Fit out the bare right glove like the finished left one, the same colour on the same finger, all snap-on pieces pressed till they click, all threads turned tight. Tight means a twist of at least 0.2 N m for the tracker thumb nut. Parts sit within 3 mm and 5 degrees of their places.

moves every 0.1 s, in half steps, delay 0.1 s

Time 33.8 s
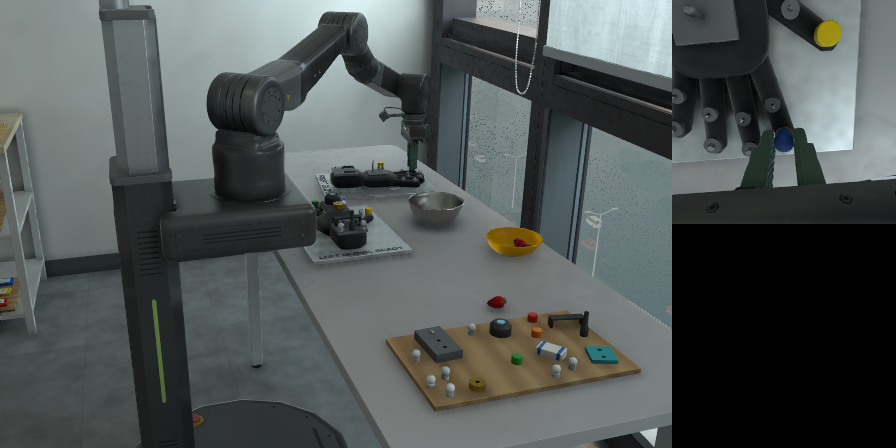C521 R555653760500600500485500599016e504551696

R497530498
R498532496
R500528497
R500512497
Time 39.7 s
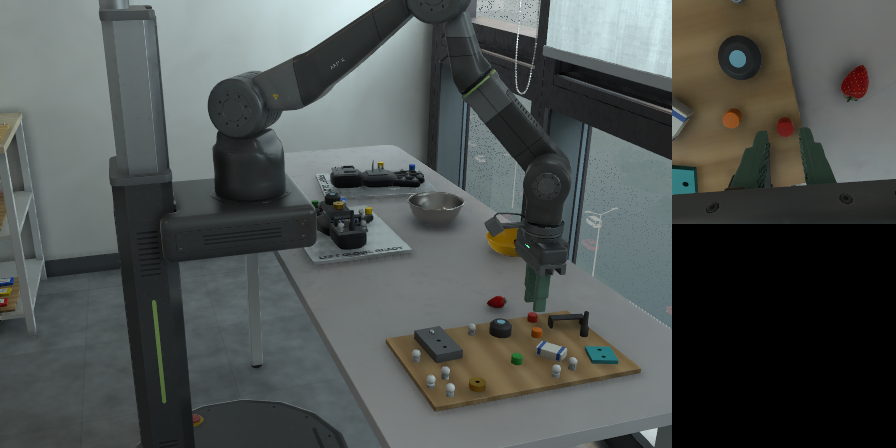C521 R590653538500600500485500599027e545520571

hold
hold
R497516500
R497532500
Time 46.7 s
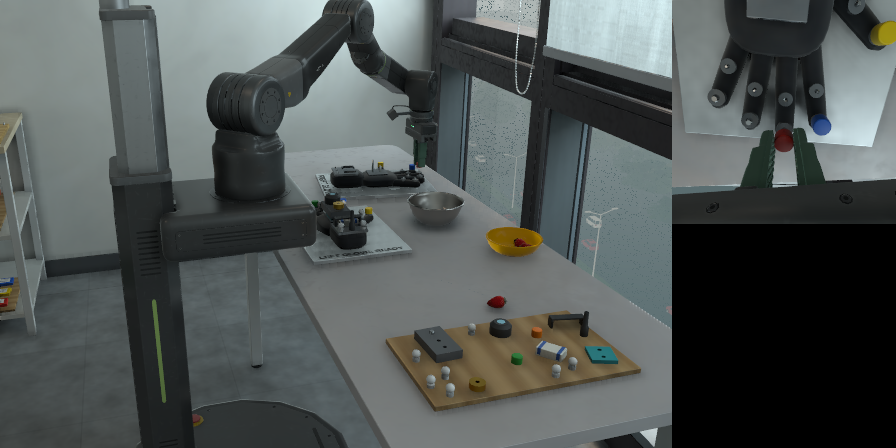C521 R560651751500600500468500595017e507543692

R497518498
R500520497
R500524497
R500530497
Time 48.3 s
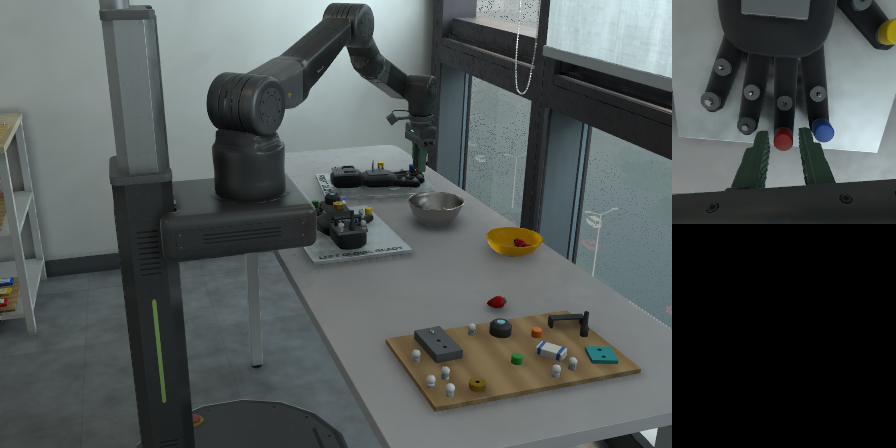C521 R559653752500600499468501595025e507545693

hold
R499486492
R501464483
R503454454
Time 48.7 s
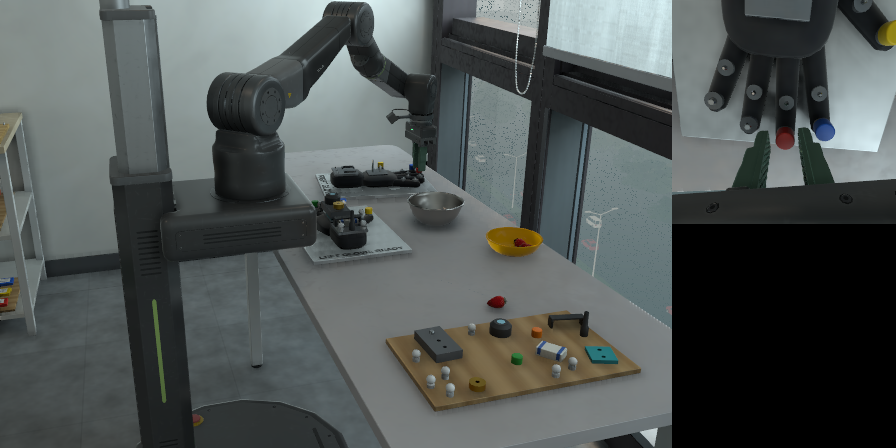C521 R560650750500600499468501595026e507542691

R503462411
R506474378
R506480365
R506486362
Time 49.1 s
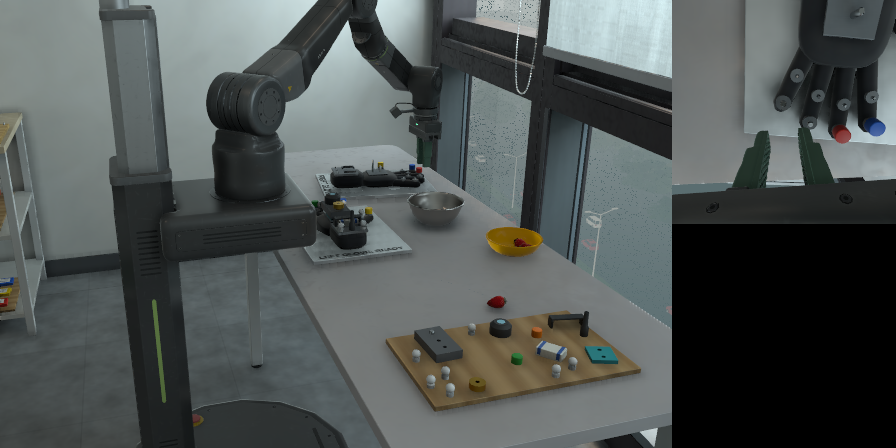C521 R561644728500600500468500595026e510524681

R506488362500500500500
R507492361
R507492361
R509494362
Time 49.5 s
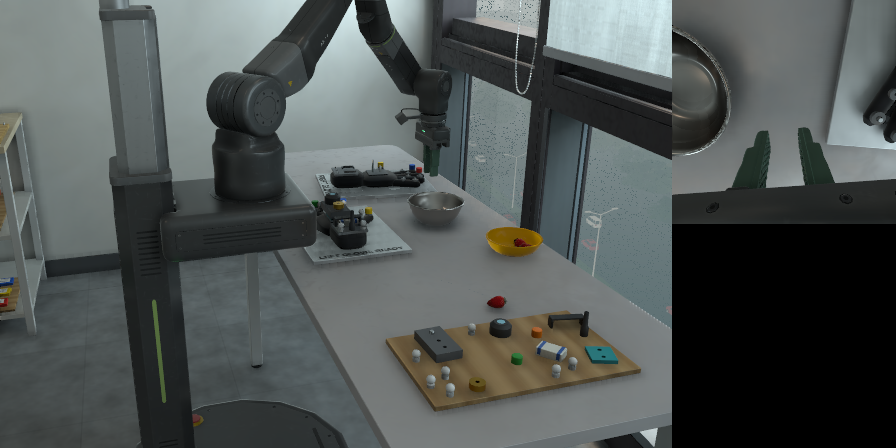C521 R562642702500600500467500595026e513513671

R509494362
R507494361
R506496362
R506496362
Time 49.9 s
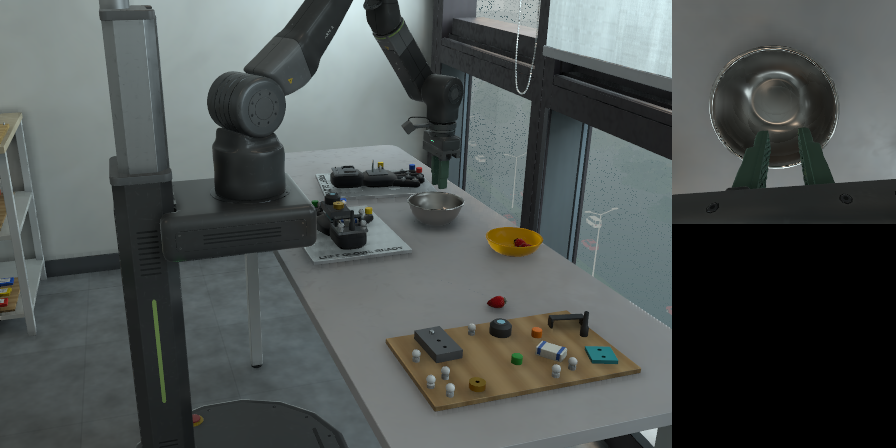C521 R564641669500600500467500595026e519503653

R509496362
R509498362
R507500364
R506500362
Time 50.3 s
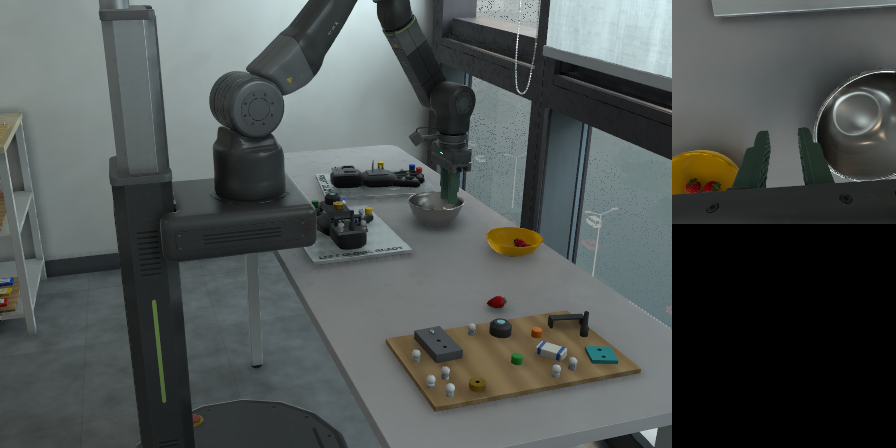C521 R566641644500600500467500595026e524500641

R507500361
R509500362
R507500364
R507500364
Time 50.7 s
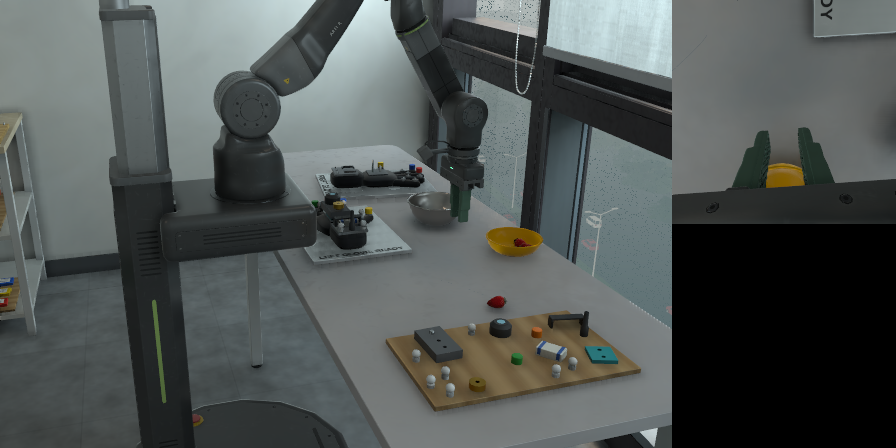C521 R567641615500600500467500595026e530498624

R507502364
R509504362
R510504363
R507504364
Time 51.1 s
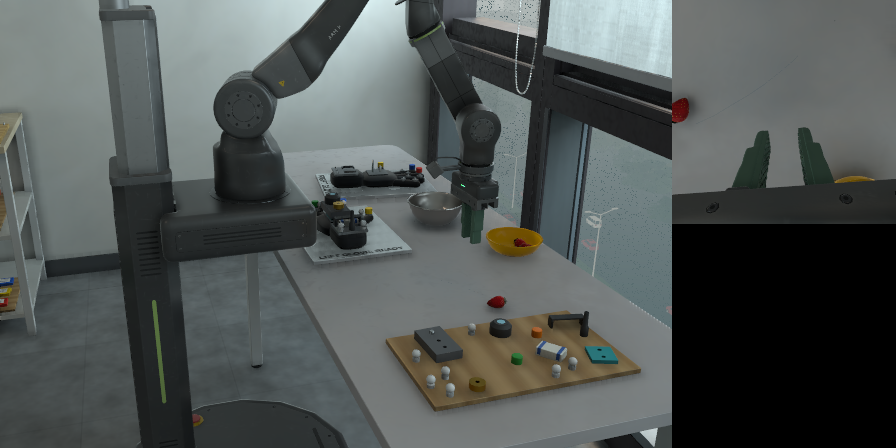C521 R569642582500600500467500595026e534500599

R507506364
R507506364
R509506365
R509508365
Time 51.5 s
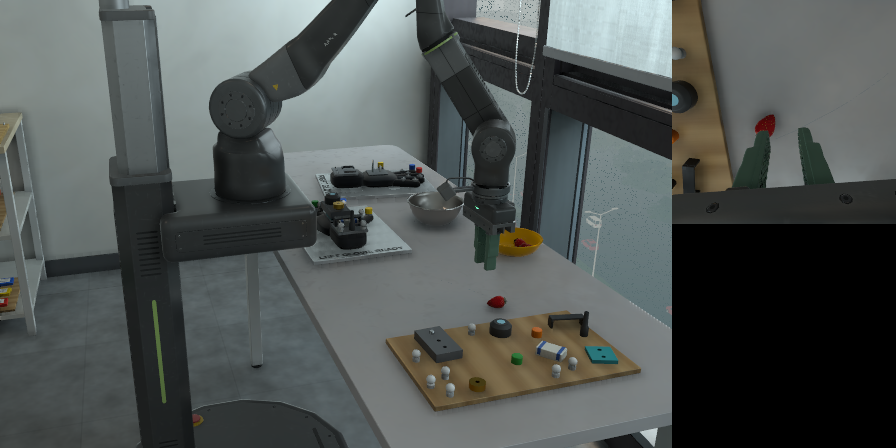C521 R571643556500600500467500595026e535503584

R509510365
R506512365
R506514365
R507518374
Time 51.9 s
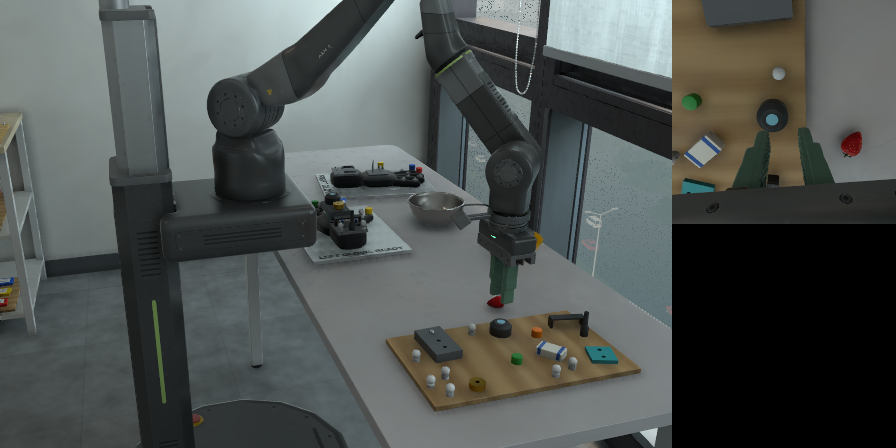C521 R573646527500600500467500595026e535510566

R506522388
R504522414
R502524443
R501520470
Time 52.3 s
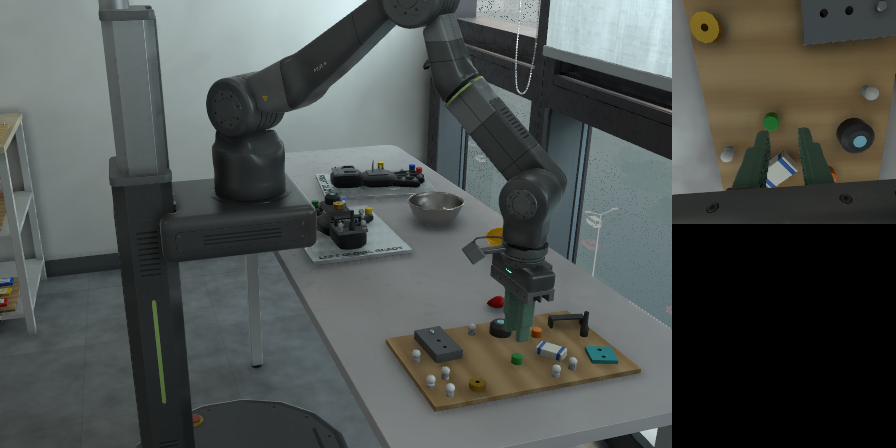C521 R574651505500600500467500595026e535520551

R499512489
R498504499
hold
hold
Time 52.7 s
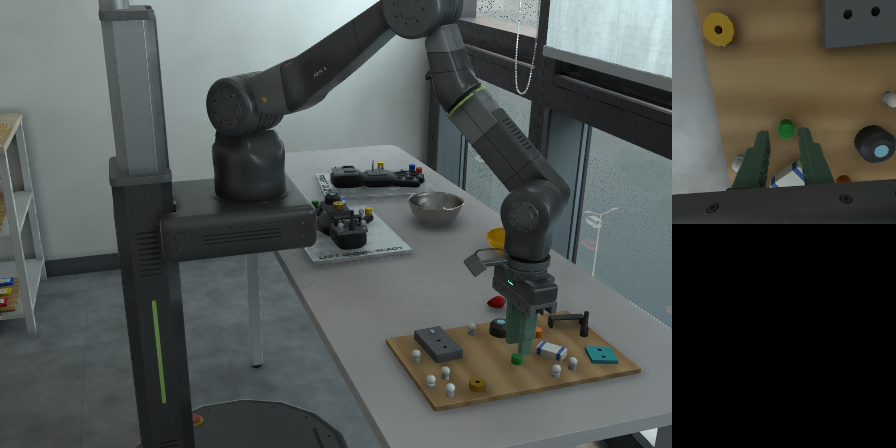C521 R574654502500600500467500595026e535524548

hold
R499498502
hold
R499500504
hold
R498498503
hold
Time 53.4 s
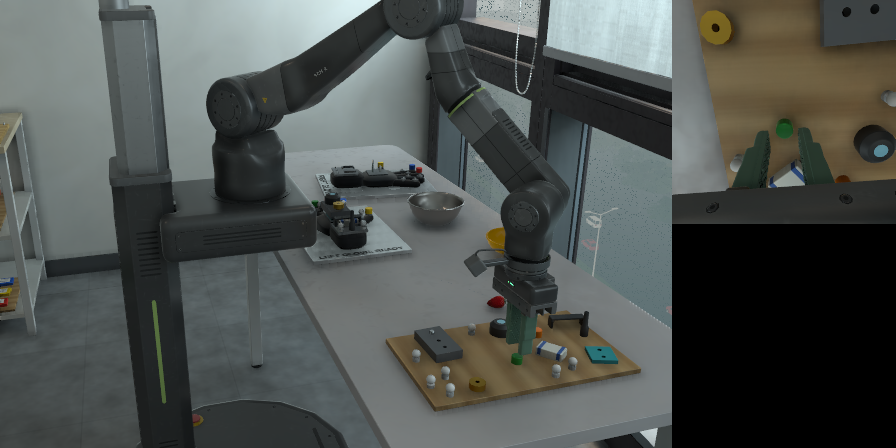C521 R574654503500600500467500595026e536524549

hold
R499514502
R498530503
R498530503
R499518502
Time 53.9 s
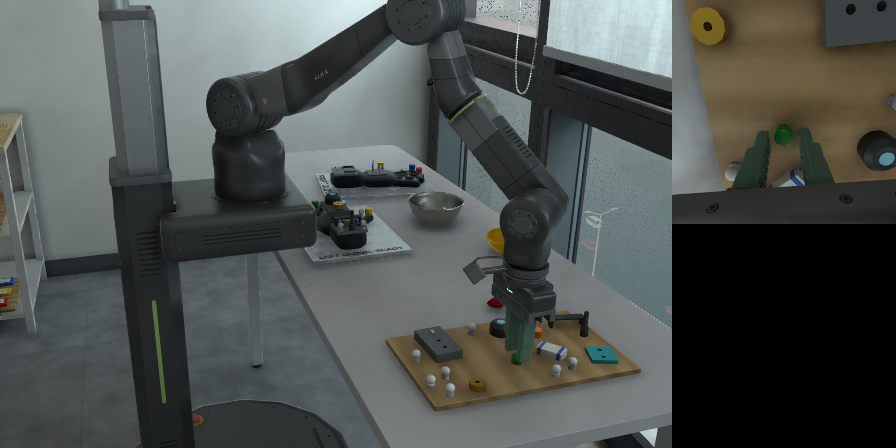C521 R574658503500600500467500595026e537526548

hold
R497502500
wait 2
R499498502500500500474
hold
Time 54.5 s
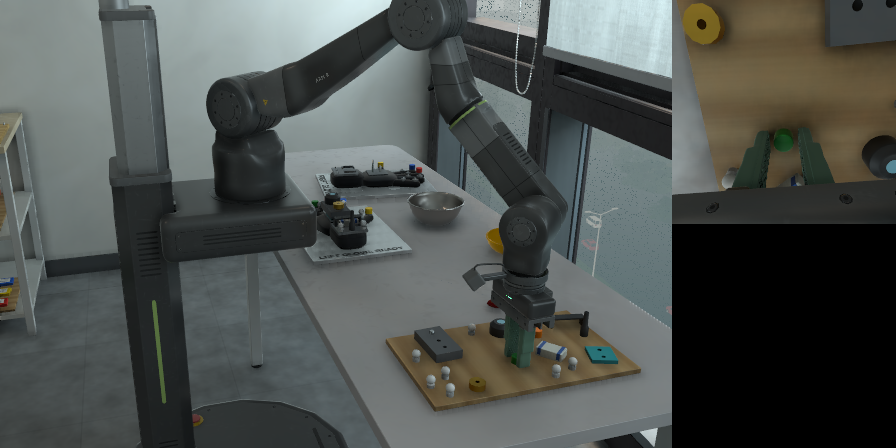C521 R574660503500600500467500595026e537528547

hold
hold
R498492503
R497472510
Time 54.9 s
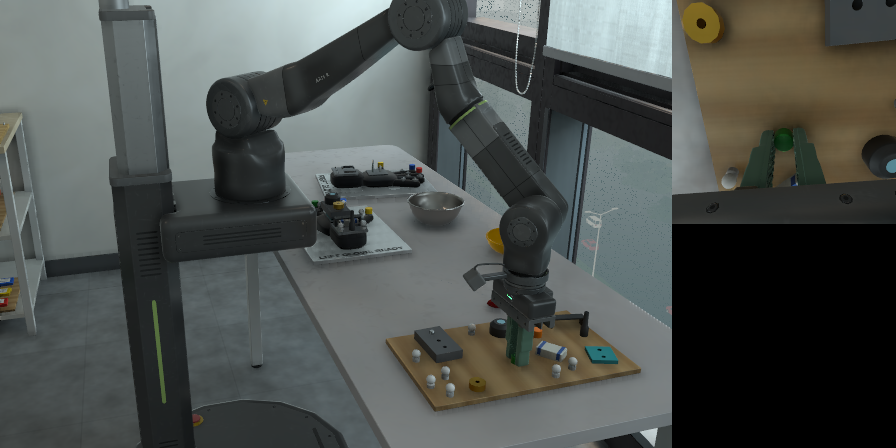C521 R574660503500600500467500595017e537528547

R496450528500502500500
R494442566
R491446602500502500500
R490456627
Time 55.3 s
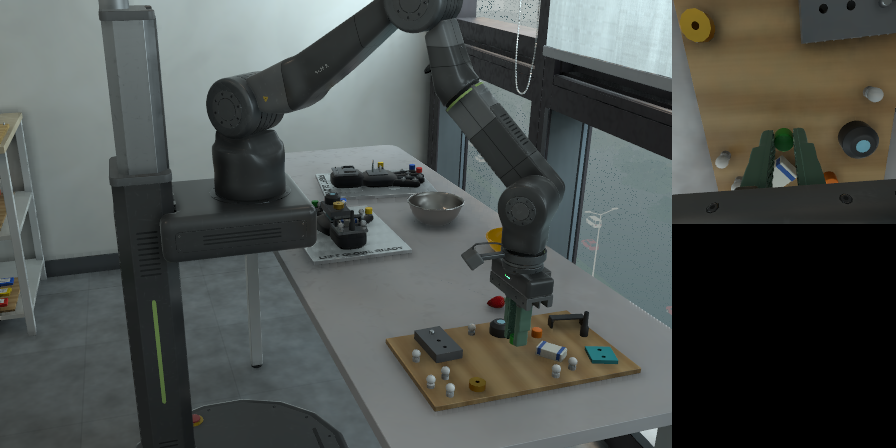C521 R574652510500600500468500595017e536520553

R489466634500502500500
R489476638
R489480638502502501500
R489484638502502501500
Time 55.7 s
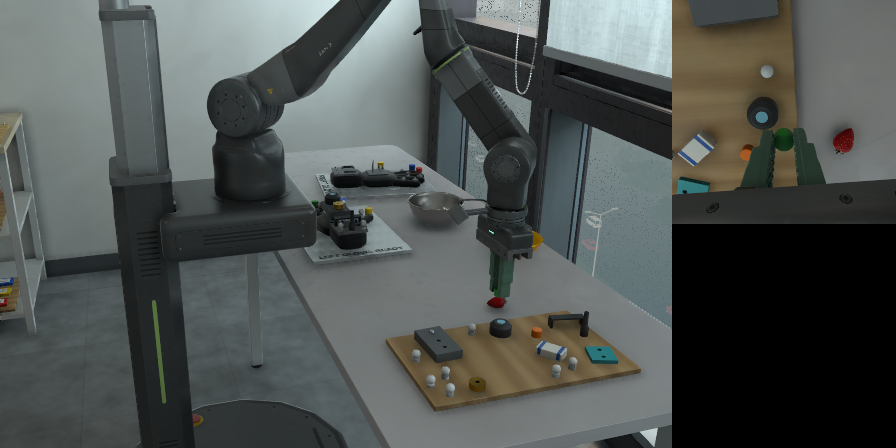C521 R572644541500600499470501595017e535505575

R490486639501504498500
R489488641
R489490641502502501500
R490490639502502501500
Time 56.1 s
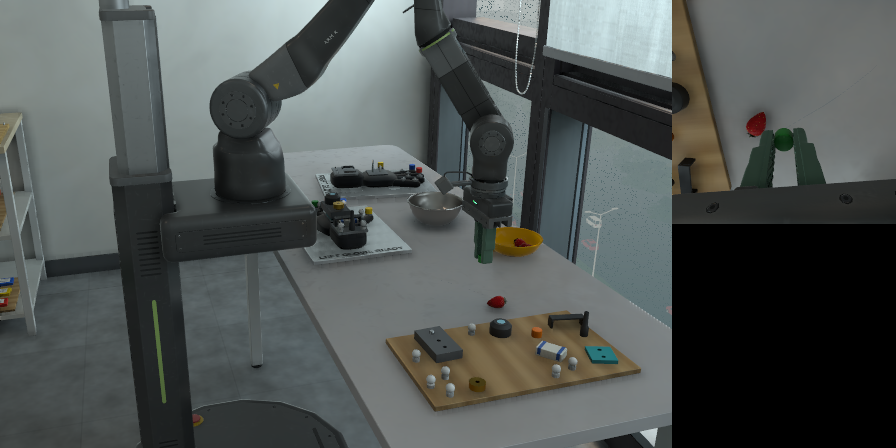C521 R570642567500600499472501596017e534501590

R489492641502504501500
R489494641501504498500
R490496639
R490496639503502500500
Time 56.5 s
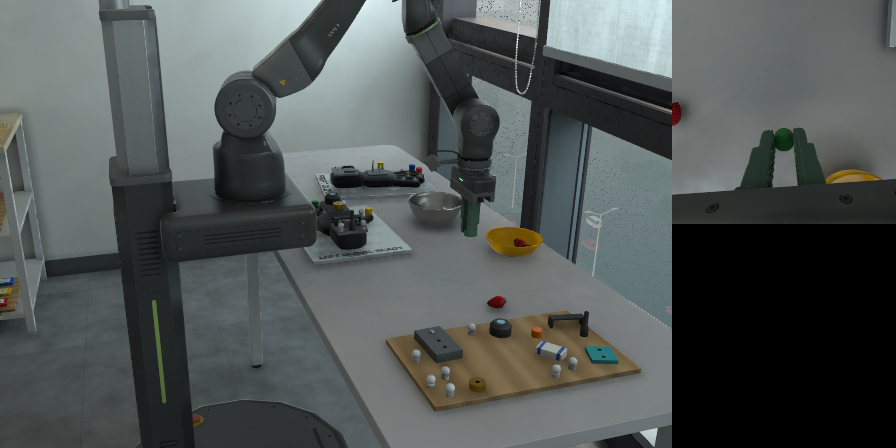C521 R568640597500600499474501597017e532498610

R490496639502504501500
R490498639
R490500642500504500500
R492500641
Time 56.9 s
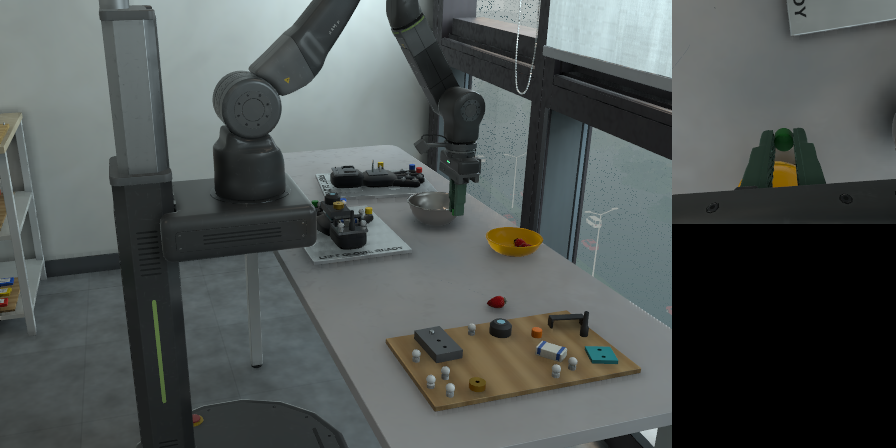C521 R566640627500600499476501597017e527497629

R490500639503502500500
R490500639503504500500
R490502639
R492504641
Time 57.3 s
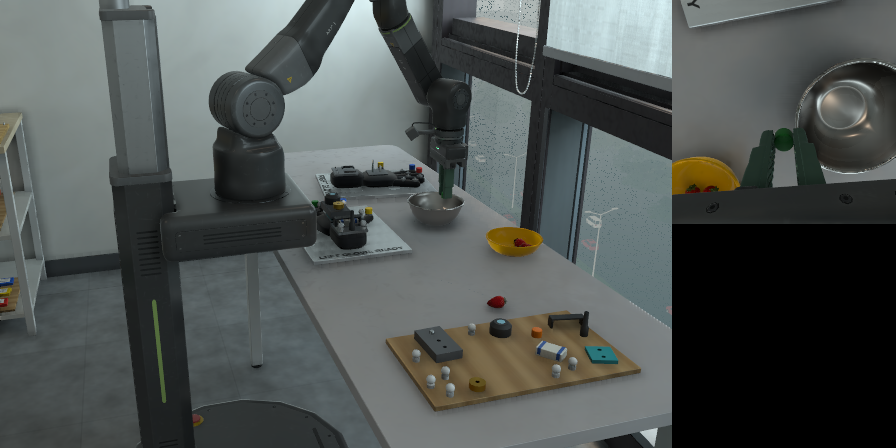C521 R564640660500600499479501598017e519502651

R493504639503502500500
R491504638502504501500
R490504637502504501500
R489506638
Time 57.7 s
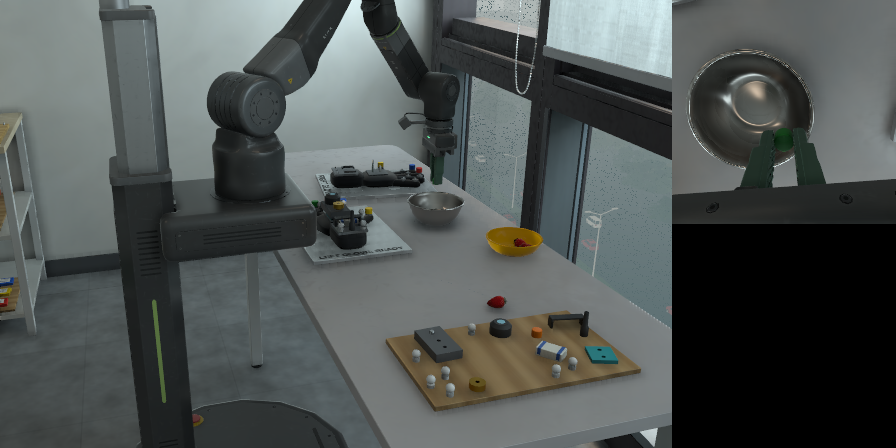C521 R563641687500600499481501598017e515507662

R490506637501502498500
R490508637
R491510635503502500500
R492512623503502500500
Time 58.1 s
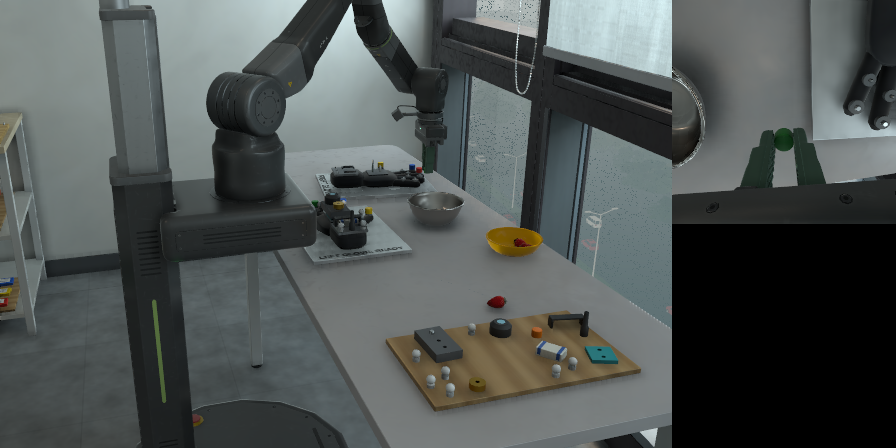C521 R561643717500600499482501598017e510518676

R492512605
R494514576500502500500
R497514549
R500510523
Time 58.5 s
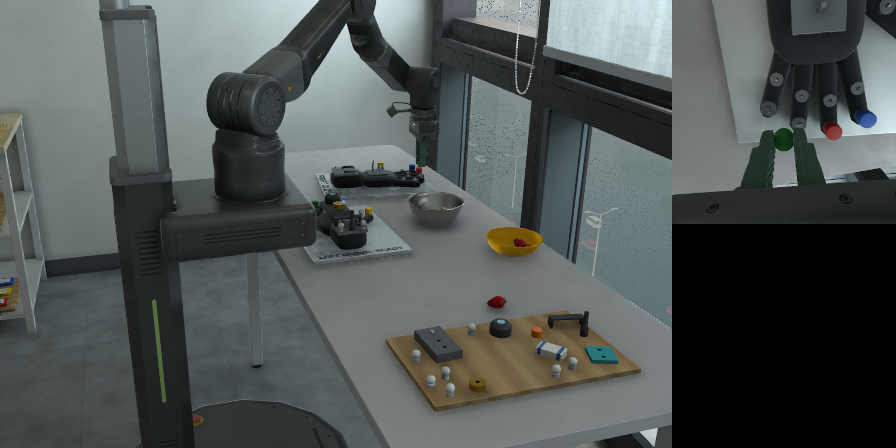C521 R559646740500600499484501599017e508531687

R498504506
R497502498
hold
hold
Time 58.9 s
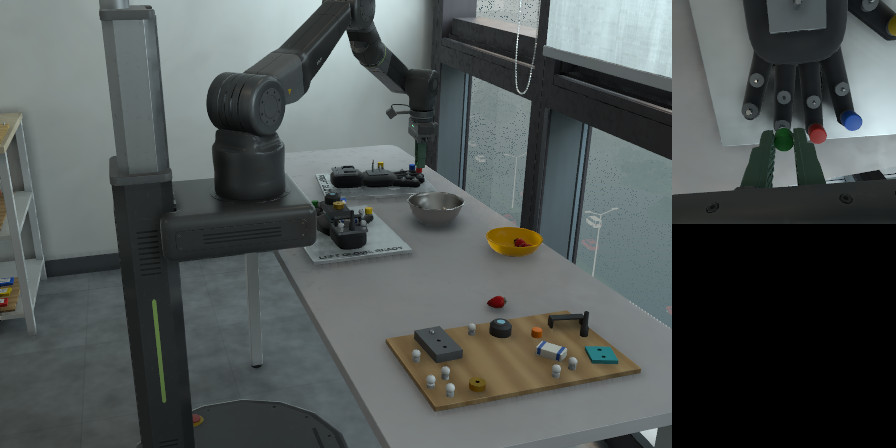C521 R559648743500600499484501599017e507535688

R500498497
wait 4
R499498494
hold
hold
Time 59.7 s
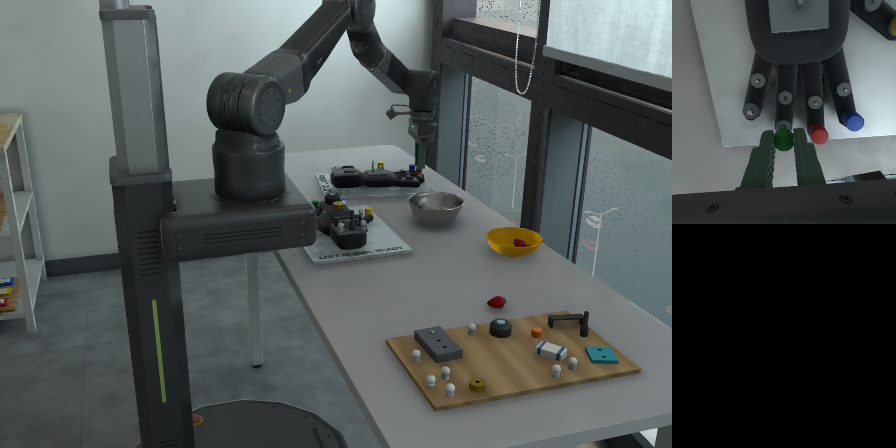C521 R559648742500600499484501599017e508535688

hold
R500510497
R500522497
R500522497
R498514499503502500500
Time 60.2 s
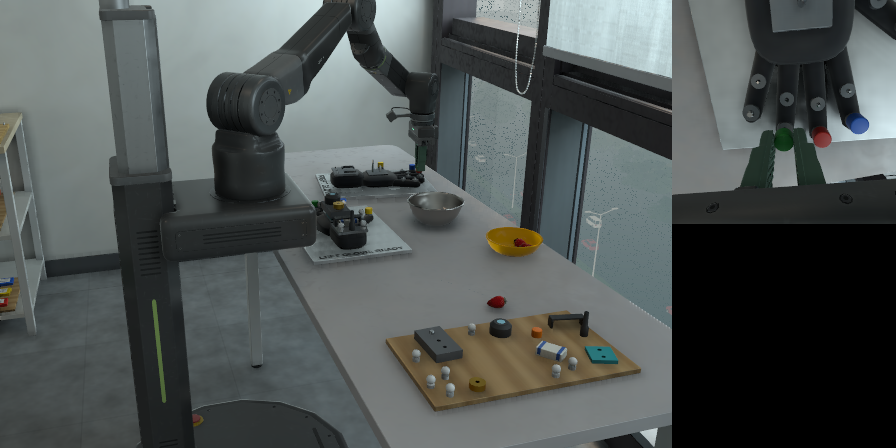C521 R559651742500600499484501599017e508537689

R498516499
R500522497
R500522497
R498526496
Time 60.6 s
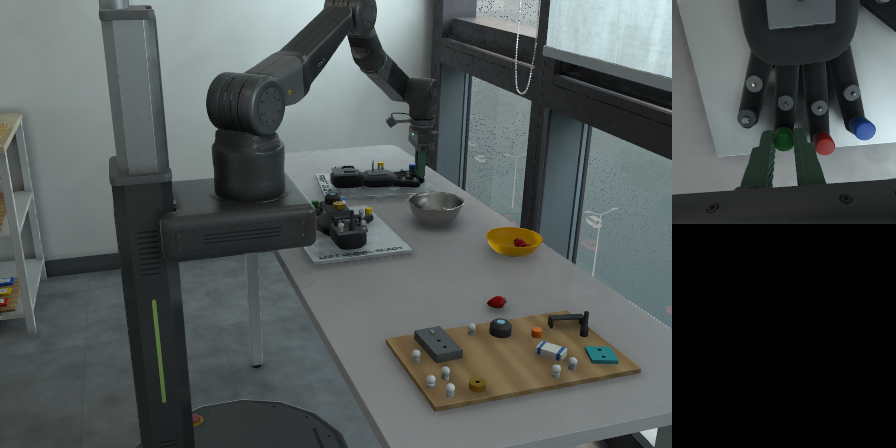C521 R559654742500600500485500599017e509538689

R498528496
R498526496
R498510496
R498496496
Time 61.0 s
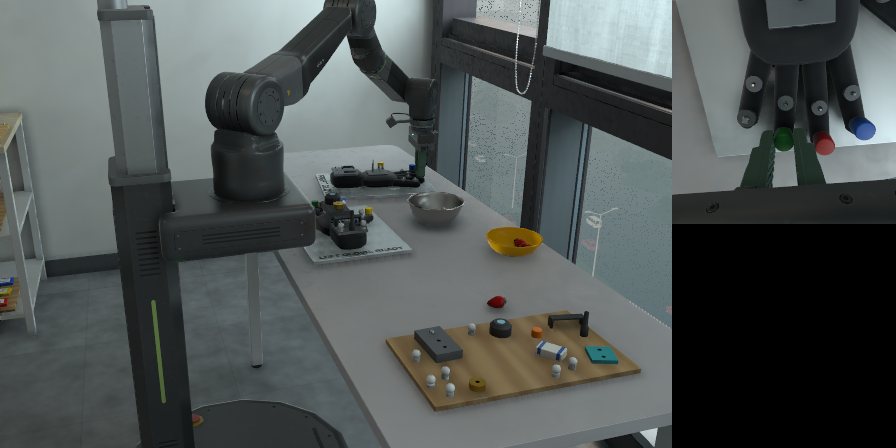C521 R559654742500600501485499599017e509539689

R498494496
R498492496
hold
hold
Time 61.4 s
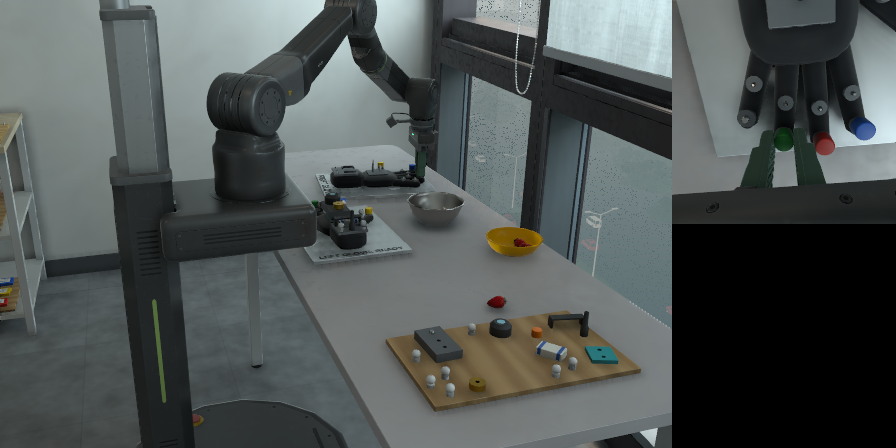C521 R559654742500600500485500599017e508538689

R498496496
hold
hold
hold
R500498497500500500500
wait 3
R500498497500500500510
R500498497500500500509
hold
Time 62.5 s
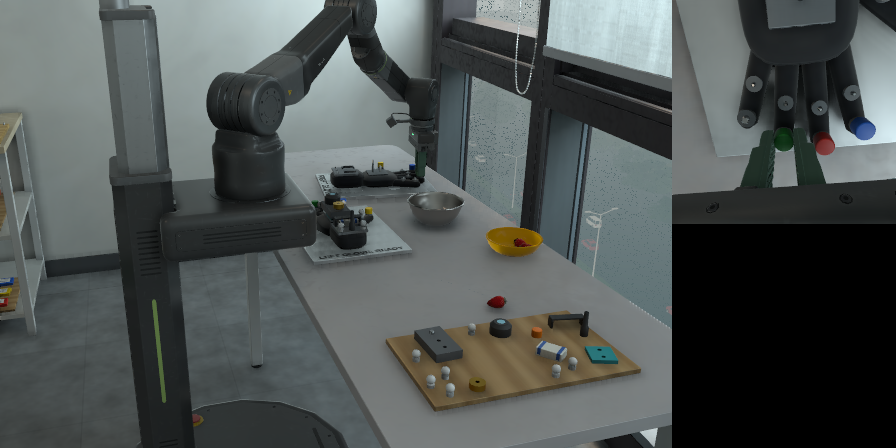C521 R559654742500600501485499599017e509538689

hold
hold
hold
R497492498
R499468489
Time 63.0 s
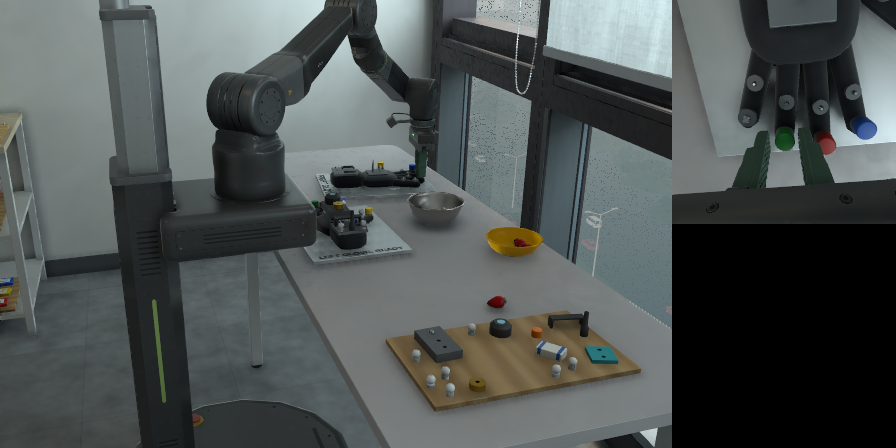C521 R559654742500600501485499599026e509538689

R501446473
R507448432
R512464393
R517476371
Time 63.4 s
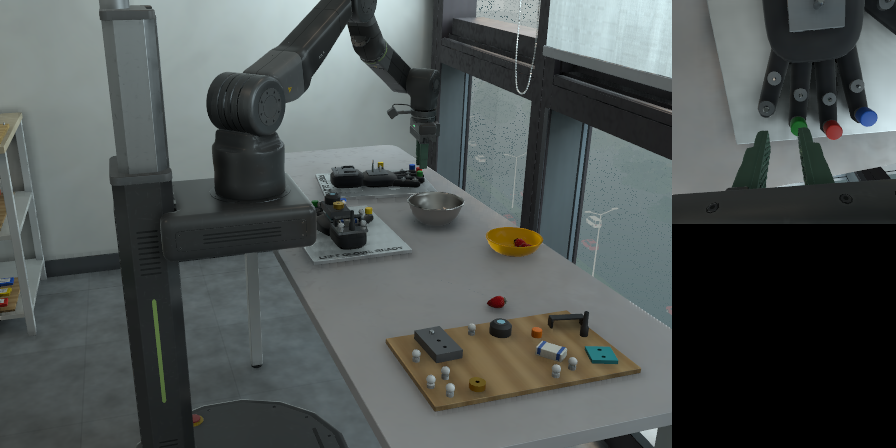C521 R560646736500600501485499599026e509528684

R517484364
R516490363497500500500
R517492364
R517494364
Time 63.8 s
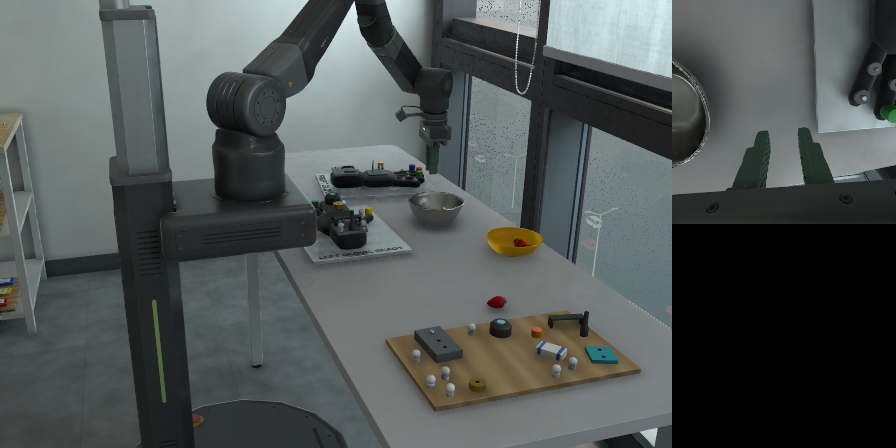C521 R564642708500600501485499599026e513514671

R516496363
R516498363
R517498364
R517500364
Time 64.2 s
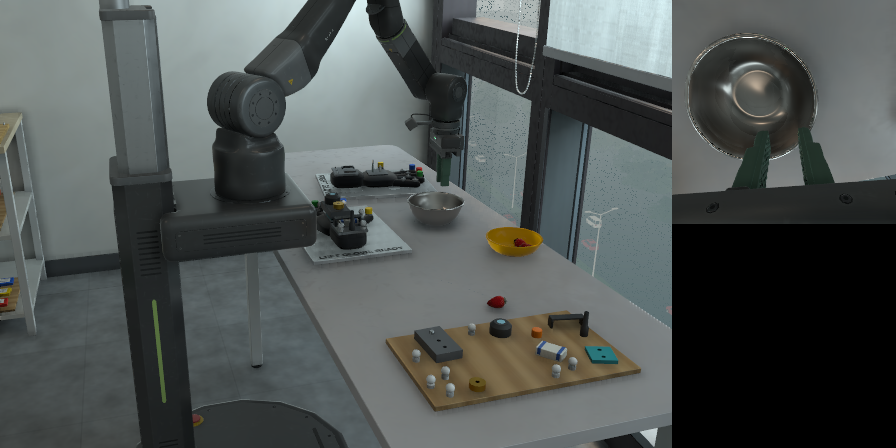C521 R567642679500600500485500599026e519507658

R517500364
R516502363
R516502363
R517504364
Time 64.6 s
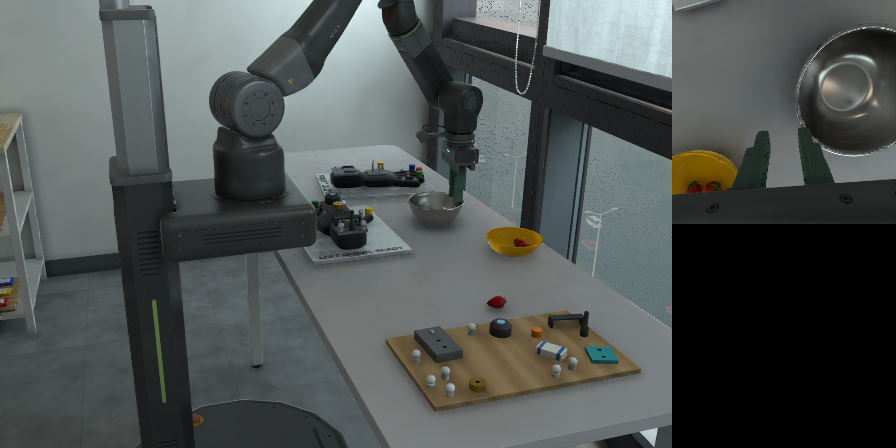C521 R571642650500600500485500599026e526503642

R517504364
R517504364
R517504364
R516506365
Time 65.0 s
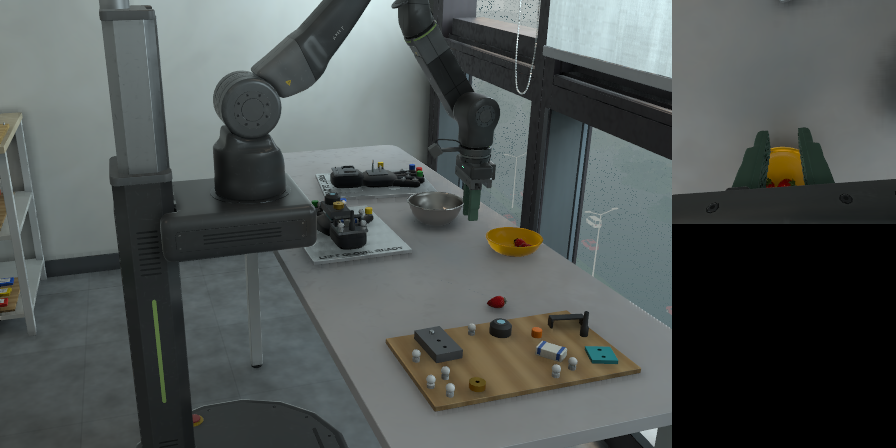C521 R575643621500600500485500599026e533502625

R516506365
R516508365
R516508365
R516508365
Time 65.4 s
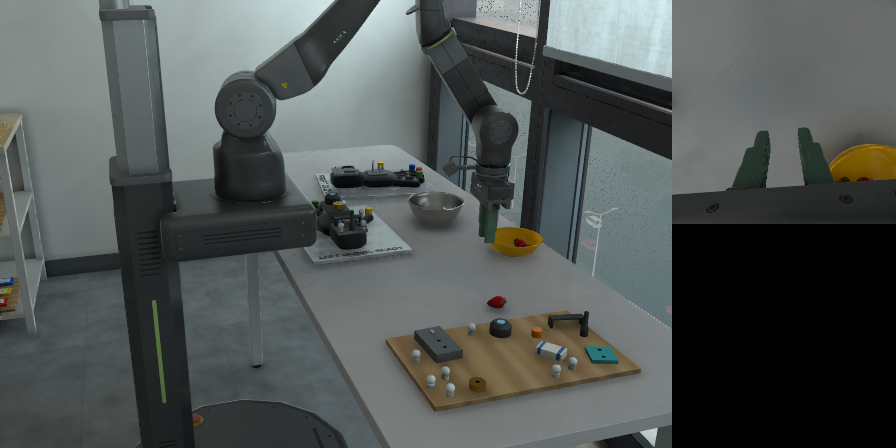C521 R579645588500600500485500599026e539505601

R518508367
R518510367
R518510367
R516512365
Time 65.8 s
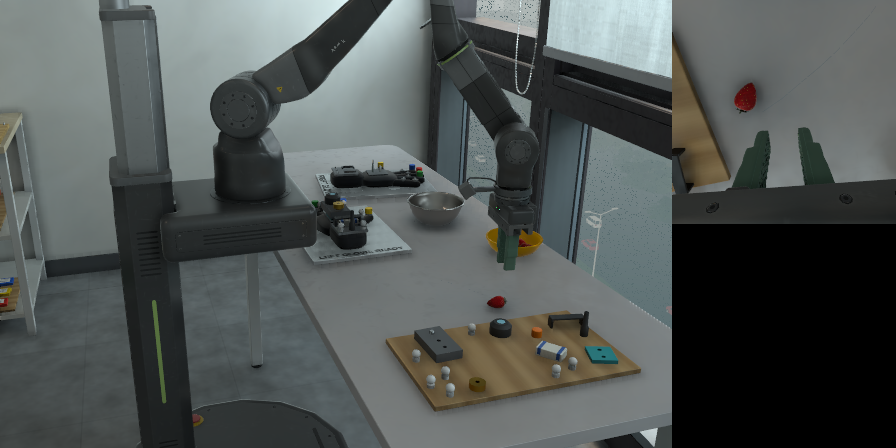C521 R583647563500600500485500599026e541509587

R515514370
R514514381
R512514400
R508516428
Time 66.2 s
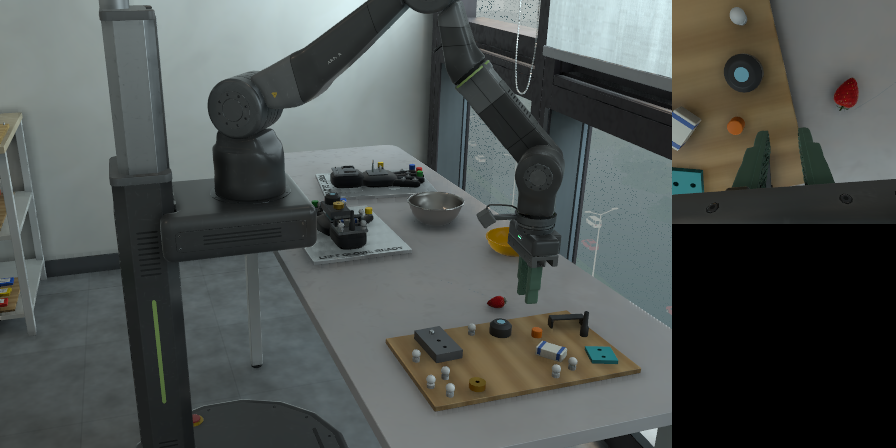C521 R586650533500600500485500599026e542519566

R504516455
R502510481
R499504494
R499500502
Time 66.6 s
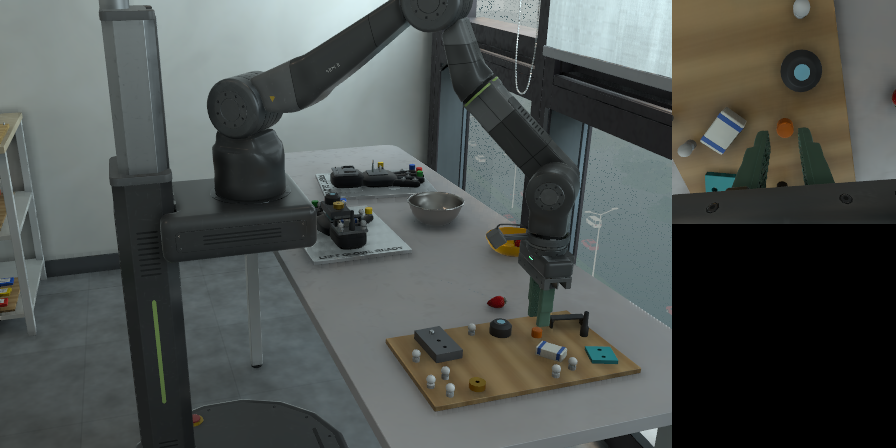C521 R588654524500600500485500599026e543523563

R499500502
hold
hold
hold
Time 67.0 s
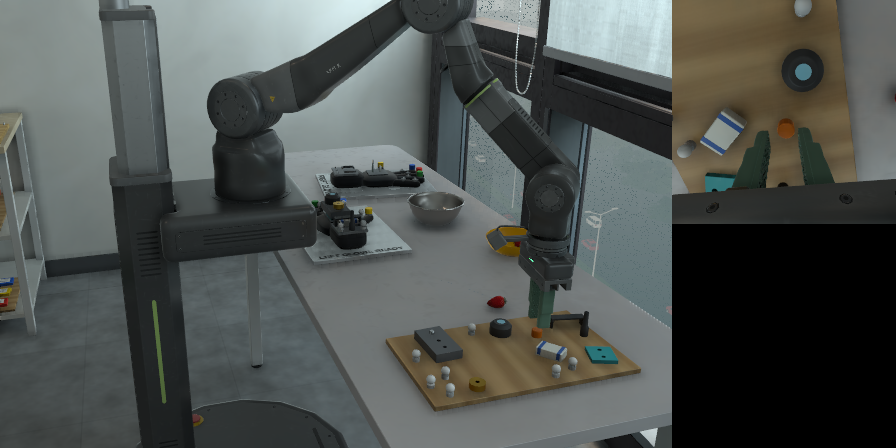C521 R588654524500600500485500599026e543524562

hold
hold
R496498505
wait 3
R499514502
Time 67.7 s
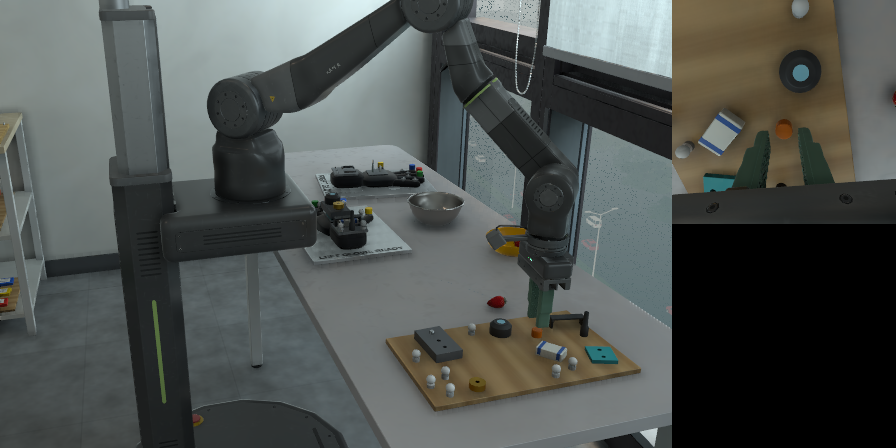C521 R588654525500600500485500599026e543523563

R499528502
R499530502
R497520500
R497508500501498498500
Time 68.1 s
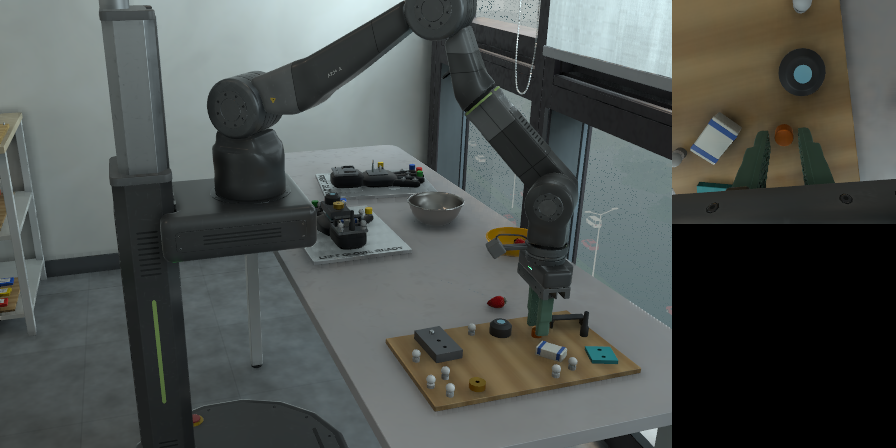C521 R588659525500600500485500599026e545527562

hold
R497498500500500500500
hold
hold
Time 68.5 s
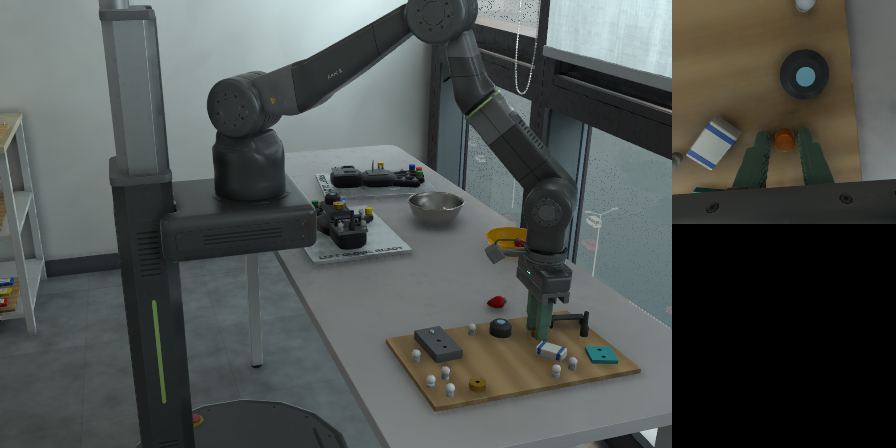C521 R588660524500600500484500599026e545528562

R499498502500500500474
hold
hold
hold
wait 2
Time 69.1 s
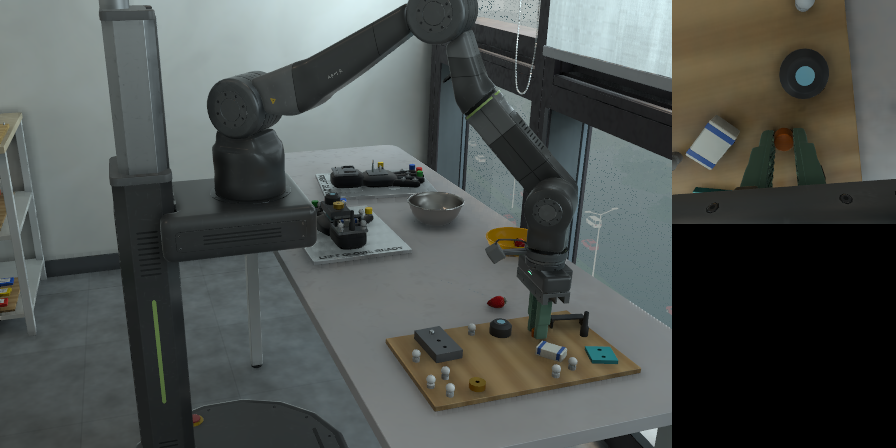C521 R588660525500600500484500599016e545528562

R496494505
R495476516
R493458535
R488454574
R481462609
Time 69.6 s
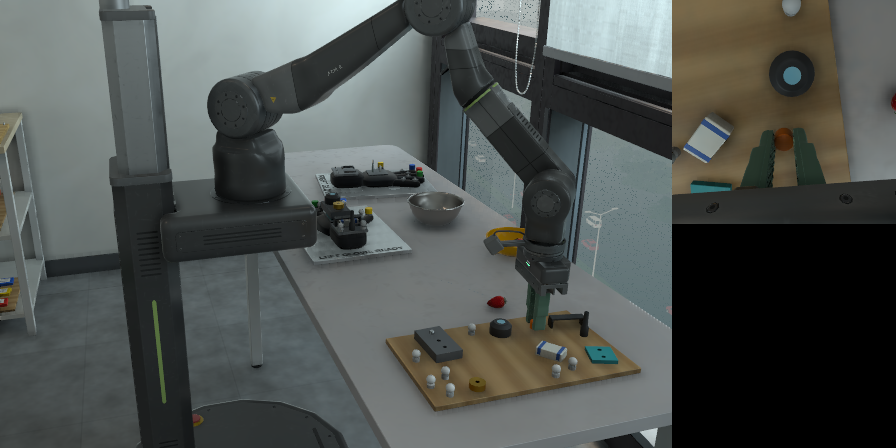C521 R587656528500600500485500599016e544523564

R477468630
R477474634
R477478637
R476482638
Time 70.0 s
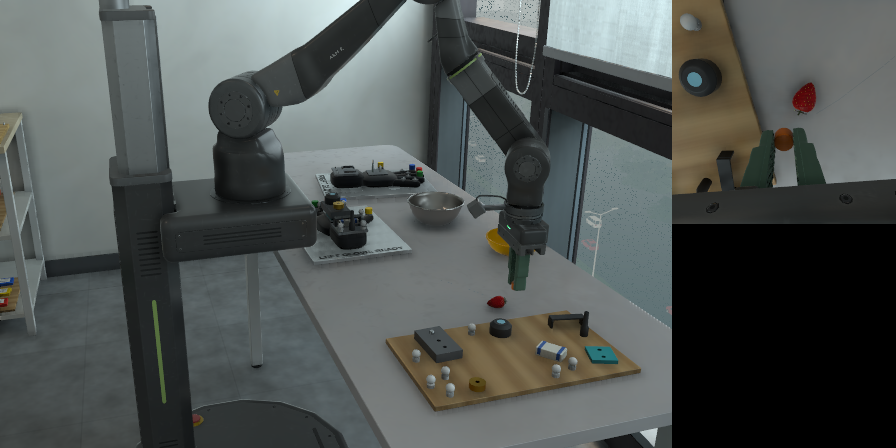C521 R583649553500600500484500599016e542512581

R476484638
R476486638
R476486638
R476488638
